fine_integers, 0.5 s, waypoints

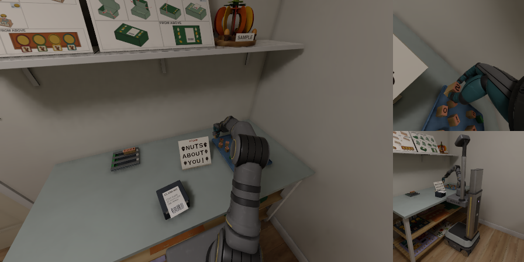R 608 -230 121, 14 -1 -99, 98 -11 14, 11, tips 13 22 104, 13 54 105, 6 38 53. Base. Camera 20 127 677, 74 -28 -62, -36 -93 0
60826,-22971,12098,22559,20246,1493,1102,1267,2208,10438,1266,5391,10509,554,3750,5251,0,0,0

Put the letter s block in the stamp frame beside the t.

71711,-6109,11053,21889,21082,1506,0,1362,3283,10176,1436,4447,10208,554,3753,5243,-9,5,1
